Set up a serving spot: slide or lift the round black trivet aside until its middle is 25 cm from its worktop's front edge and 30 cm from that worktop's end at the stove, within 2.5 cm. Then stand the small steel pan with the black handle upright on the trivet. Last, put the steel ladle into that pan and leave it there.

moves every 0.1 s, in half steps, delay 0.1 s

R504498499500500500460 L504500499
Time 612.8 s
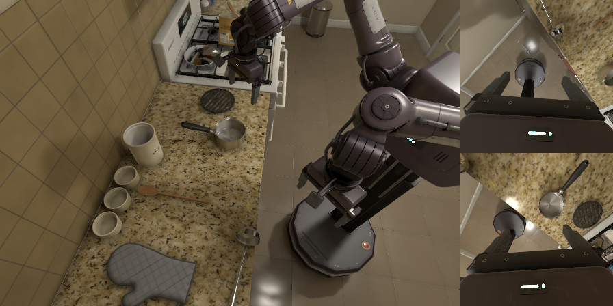C556 R509641409500600500440500580110e579565442 L554640309500600500440500580110e632570300

R499510506500500500460 L504500499
R491530517499500498460
R482554529497498500500
R474574541497498500460
R471584548496498498466
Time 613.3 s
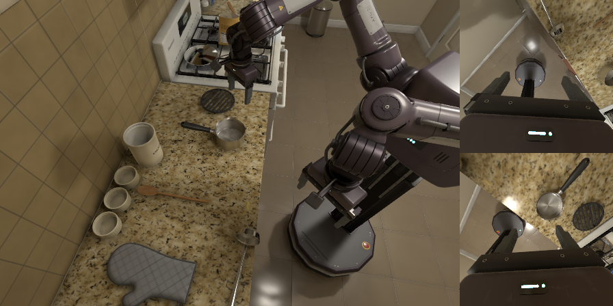C556 R506650414501600498439502579073e576568444 L554640309500600500440500580110e631570301

R471588548496498498500
R470588546496498498500
R470586546498498497500
R471586548499498498500
R470588546497498500500
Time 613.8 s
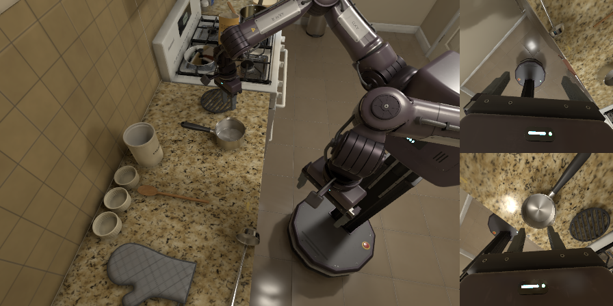C556 R496675427505600495438507578046e567580447 L554640309500600500440500580110e632570300

R470584546496498498500
R472580545496498498500
R478568537497498500500
R485548527498498501500
R494524512
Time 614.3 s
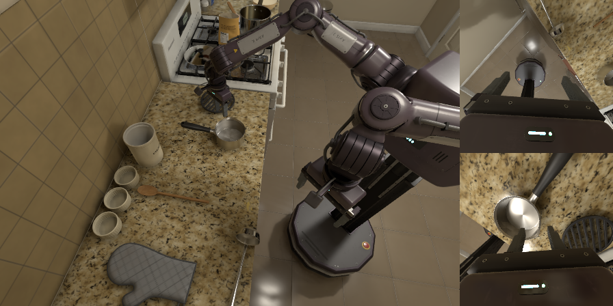C556 R488697439507599492437510577046e557594444 L554640310500600500440500580110e632570300

hold
R504496499
hold
hold
hold
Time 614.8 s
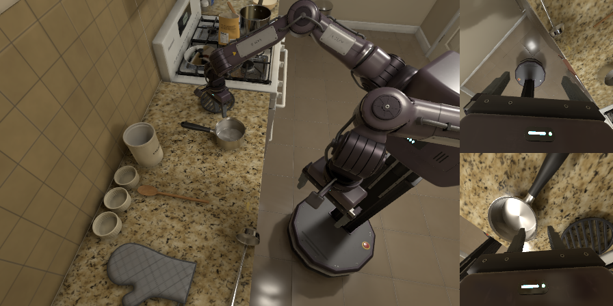C556 R487699440506599492436510577046e555596443 L554640309500600500440500580110e632570300

hold
R506494498
hold
hold
hold
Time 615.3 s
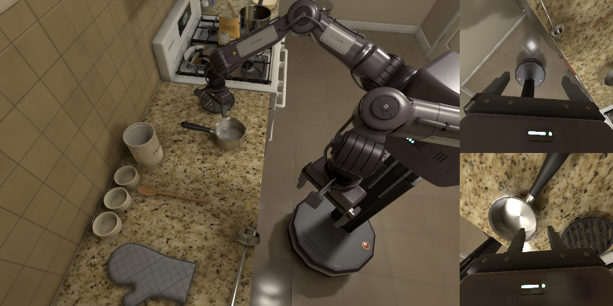C556 R487699440506600492436510577046e556596444 L554640309500600500440500580110e632570300

hold
R504514499
R506532498
R508546497
R508554494
R508556494
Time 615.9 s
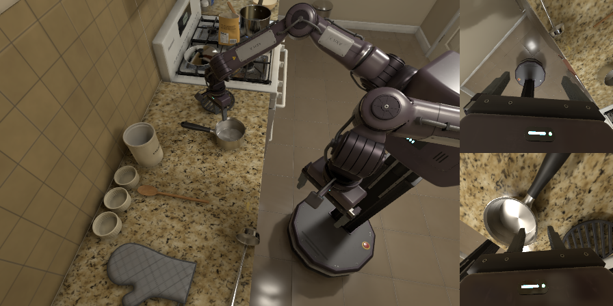C556 R488705439506600492436510577046e554599443 L554640309500600500440500580110e632570300

R506554495500500500478
R506542495
R508530497
R506514498498500501500
hold
